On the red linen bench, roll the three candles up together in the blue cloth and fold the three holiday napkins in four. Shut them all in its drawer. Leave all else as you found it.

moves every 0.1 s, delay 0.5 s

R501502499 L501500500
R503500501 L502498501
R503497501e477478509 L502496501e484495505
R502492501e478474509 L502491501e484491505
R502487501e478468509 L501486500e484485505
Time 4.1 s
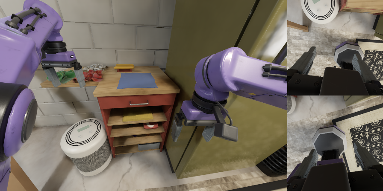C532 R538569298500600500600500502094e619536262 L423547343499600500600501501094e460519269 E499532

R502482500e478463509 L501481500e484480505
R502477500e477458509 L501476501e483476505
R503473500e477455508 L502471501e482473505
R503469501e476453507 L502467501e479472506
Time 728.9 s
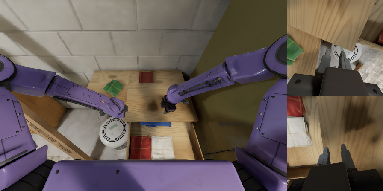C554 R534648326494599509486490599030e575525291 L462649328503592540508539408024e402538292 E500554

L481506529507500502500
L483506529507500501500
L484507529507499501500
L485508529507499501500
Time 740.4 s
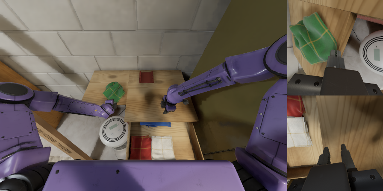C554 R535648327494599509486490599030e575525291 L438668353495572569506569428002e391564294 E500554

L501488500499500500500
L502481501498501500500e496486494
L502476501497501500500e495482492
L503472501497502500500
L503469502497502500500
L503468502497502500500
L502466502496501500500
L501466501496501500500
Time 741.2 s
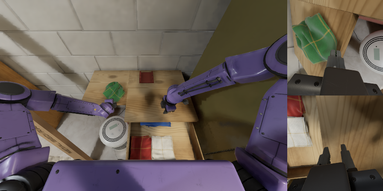C554 R535648327494599509486490599030e575525291 L438665353495572569506569428002e390562293 E500554

L501464502496501500500
L501462501496502500500
L501460502495502500500
L501459501495502500500
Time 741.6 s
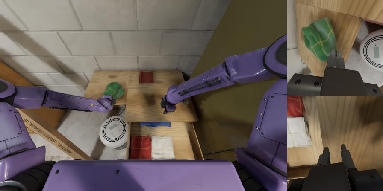C554 R535648327494599509486490599030e575525291 L439655354496575566504566425002e389554289 E500554

L501457501495502501500e506468480
L501456501495502501500e506470479
L501455502494502500500e506473479
L501456502494501500500e505477480
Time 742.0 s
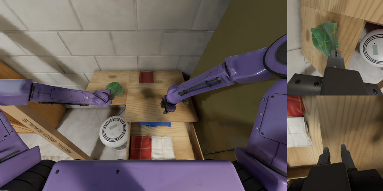C554 R535648327494599509486490599030e575525291 L439641354498578562503563422002e389541283 E500554

L501456502494501500500
L501457502494501500500
L501458502494501500500
L503459502494501500500
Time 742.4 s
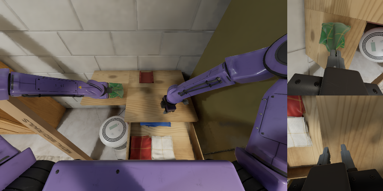C554 R535648327494599509486490599030e575525291 L439629355499581559501559419002e390533278 E500554

L504460502494500500500e501494492
L506460502494500500500e503494495
L508460502494500500500e506493498
L511460502494500500500e510491500
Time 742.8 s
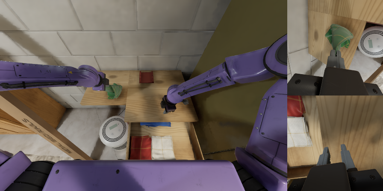C554 R535648327494599509486490599030e575525291 L439612356500585552500552415002e392525270 E500554

L513461502494500500500e513490503
L516461502493500500500e516490504
L517463502493500500500e518490506
L518465503493500500500e520490507
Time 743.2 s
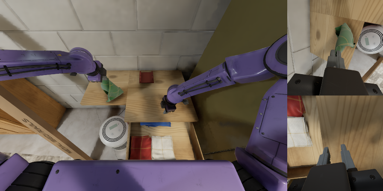C554 R535648327494599509486490599030e575525291 L440598356500589547500547411002e392523267 E500554

L518467503494500500500e520491508
L519470503495500500500
L520472504495500500500
L522475505495500500500
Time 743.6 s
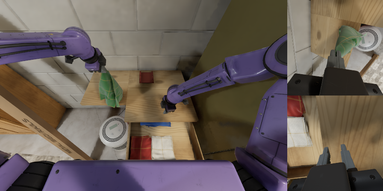C554 R535648327494599509486490599030e575525291 L444587357500591541500541409002e396520268 E500554

L524477506495500500500
L529479507495500500500
L533480508496500500500
L536481509496500500500
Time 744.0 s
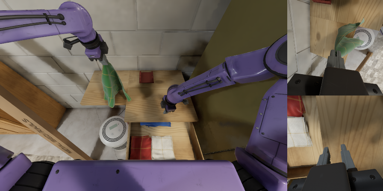C554 R535648327494599509486490599030e575525291 L451574358500594533500533406002e404516271 E500554

L537482510496500500500
L535484510497500500500
L533486509497500500500
L527489508498500500500
